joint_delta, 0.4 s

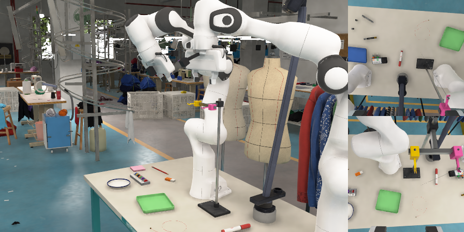R joints 4 -21 1 97 12 135 16, 338 -288 614, -52 10 -85, 10 99 6, 40. L joints 48 -8 6 83 1 105 54, 335 -30 630, 0 0 -100, 0 -100 0, 80. Camera 1174 1020 754, -55 -81 -19, -83 56 1

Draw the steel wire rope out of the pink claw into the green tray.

R497561519574590509574500
